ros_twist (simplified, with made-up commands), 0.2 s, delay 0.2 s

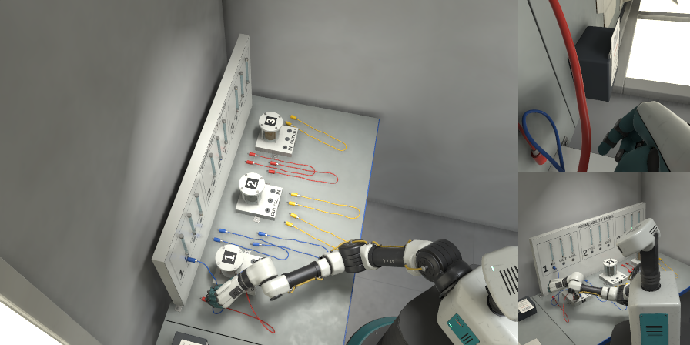R 597 -547 96, 50 -65 -58, 82 57 7, 12, tips 15 27 124, 15 66 125, 6 43 75, -10 40 66, -21 39 60. Base. Camera 721 25 1762, -26 -46 -85, -86 51 -1

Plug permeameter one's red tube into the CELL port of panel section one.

twist: {linear: {x: 0.001, y: 0.002, z: -0.019}, angular: {x: -0.02, y: 0.00, z: 0.03}}
gripper: {position: 0.012}
thumb: {thumb_x: 0.000, thumb_y: 0.000, thumb_z: 0.000}
index: {index_x: 0.000, index_y: 0.000, index_z: 0.000}
middle: {middle_x: 0.000, middle_y: 0.000, middle_z: 0.000}
ring: {ring_x: 0.000, ring_y: 0.000, ring_z: 0.000}
little: {little_x: 0.000, little_y: 0.000, little_z: 0.000}
cmd_vel: {linear: {x: 0.000, y: 0.000}, angular: {z: 0.00}}
